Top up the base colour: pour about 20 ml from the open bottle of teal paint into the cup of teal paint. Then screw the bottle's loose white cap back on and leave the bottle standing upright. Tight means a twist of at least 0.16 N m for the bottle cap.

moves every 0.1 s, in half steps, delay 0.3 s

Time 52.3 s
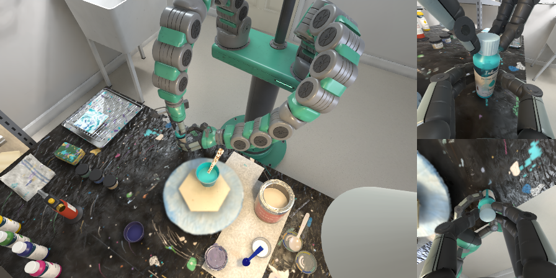C556 R471680385499600500458500591017t500482645i512516646m488518646e498577433 L472695386406528521522500598032t500524645i512475647m488474647e576625370

hold
hold
hold
Ri500482493m500480492
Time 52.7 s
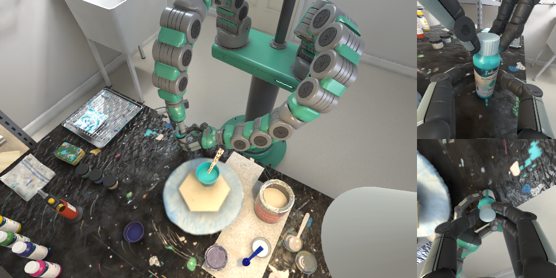C556 R471680385499600500458500591017t500482645i512516646m488518646e498577433 L472695386406528521522500598032t500524645i512475647m488474647e577626370

hold
Rt500523489i500483493 Lt500478491i500521492
Rt500511496i500492497m500490497 Lt500489497i500510497m500510498
Rt500499500i500500501m500500501 Lt500501500i500500501m500500501
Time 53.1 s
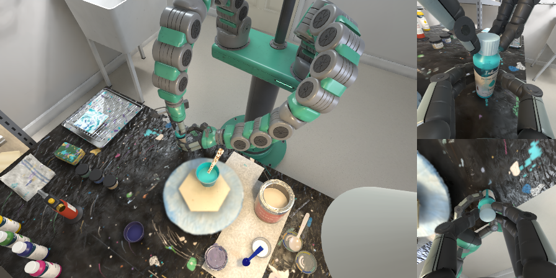C556 R471680385499600500458500591017t500482645i512516646m488518646e498577433 L472695386406528521522500598032t500524645i512475647m488474647e577626370

Ri500501500m500501500 Li500499500m500499500
Rt500499500i500502500m500502500 Lt500502500i500499500m500499500
R500502500500500500500t500499499i500502499m500502499 Lt500502500i500498499m500498499
Rt500497500i500503500m500503500 Lt500503500i500497499m500497499
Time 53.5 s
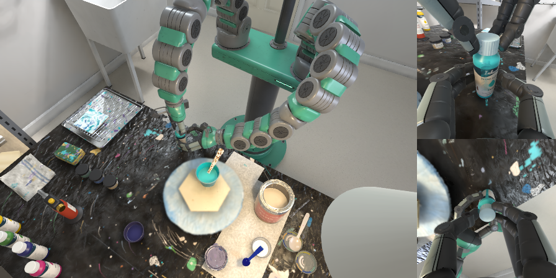C556 R471680385499600500458500591020t500480645i512517646m488519647e498577433 L472695386406528521521500598035t500525645i512474647m488473648e577626370

Rt500492500i500510500m500508499 Lt500507500i500494499m500494499
Ri500510501 Li500495500m500496500
Ri500507501m500505500
Rt500499500i500502500m500501500
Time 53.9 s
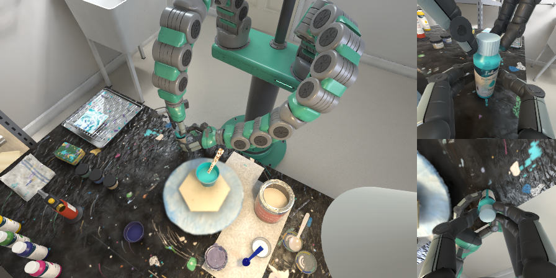C556 R471680385499600500458500591025t500478645i512519646m488522647e498578433 L472695386406528520521500598040t500528645i512472646m488470647e577626371

R500496500t500495500i500505500m500505500 L503498500t500506501i500494500m500495500
R500490500t500489500i500510500m500510500 L507496499t500510501i500489500m500490500
R500478500t500487500i500513500m500513500 L514494497i500490500
R500464500499500501500 L520490495t500506500
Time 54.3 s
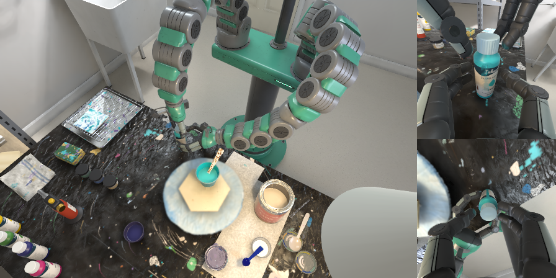C556 R471680385499600500458500591038t500472645i512527647m488527646e498578433 L472695386406528520521500598049t500534645i512468647m488467647e577626371

R501446501493500504500 L530484493
R501428504486500506500m500502500 L541478490499500499500
R503412509480500508500 L547472488499500496500
R506406509476500510500 L548466489499500493500
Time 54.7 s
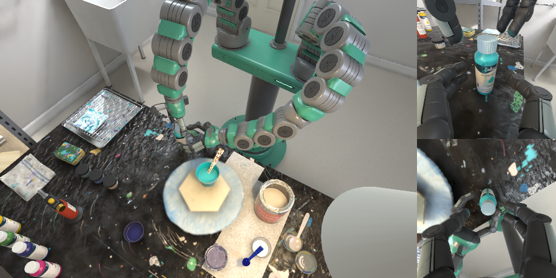C556 R471674385499600499458500591062t500460645i512539647m488539647e498575434 L476693385406528520521500598068t500543646i512458647m488458647e580625370

R506414509474500511500 L542466492499502490500
R503426509477500511500 L537470492499502490500
R501442507483500508500 L528474492499500490500
R501466504490500504500 L518478496499500493500
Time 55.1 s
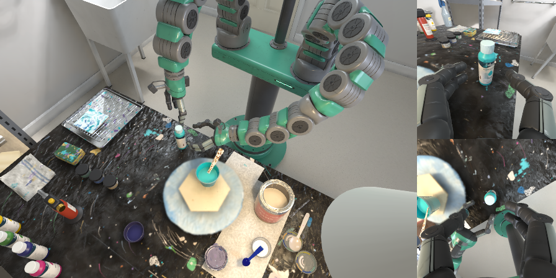C556 R472658386493599486458510590064t500459645i512540647m488540646e506562445 L484688383407530519520501598069t500544646i512457647m488457647e591619369

R501482501494500503500 L509488497
R500492500 L504498499500500497500
hold
hold
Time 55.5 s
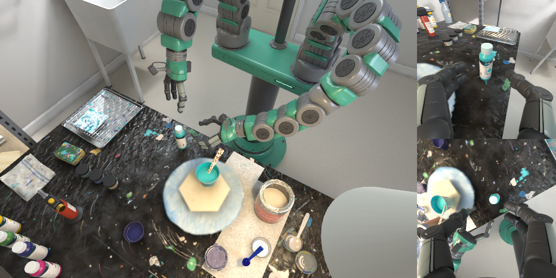C556 R472646387488595472457520588064t500459645i512540647m488540647e512553454 L491682382409537519520500598069t500544646i512457647m488457647e595608370

R500500500
hold
hold
hold
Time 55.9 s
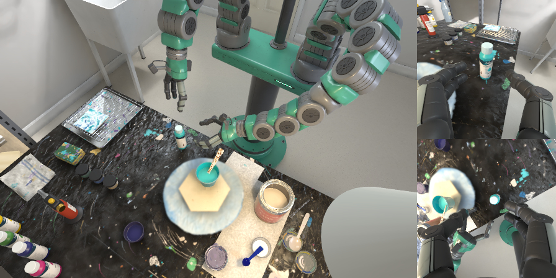C556 R472645387487595472457520588064t500459645i512540647m488540646e513553455 L491682381409538519520500598069t500544646i512457647m488457647e595607371

hold
hold
hold
hold
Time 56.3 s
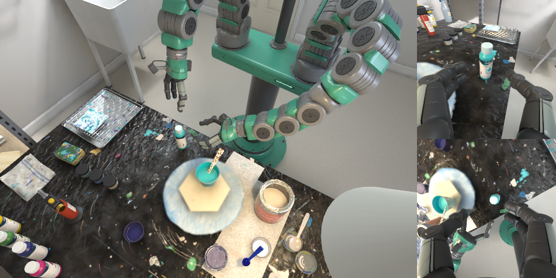C556 R472645387487595472457520588064t500459645i512540647m488540646e513553455 L491682382409538519520500598069t500544646i512457647m488457647e595607371

hold
hold
hold
hold
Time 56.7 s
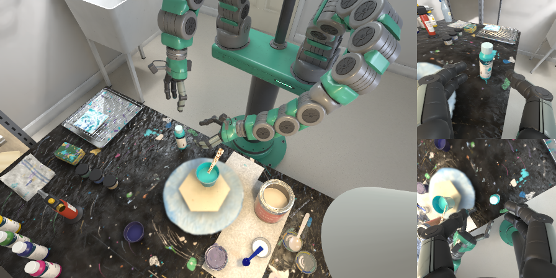C556 R472645387487595472457520588064t500459645i512540647m488540646e513553455 L491682382409538519520500598069t500544646i512457647m488457647e595607371

hold
hold
hold
hold
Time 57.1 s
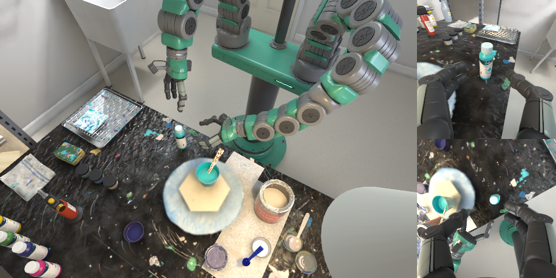C556 R472645387487595472457520588064t500459645i512540647m488540647e513553455 L491682382409538519520500598069t500544646i512457647m488457647e595607371

done
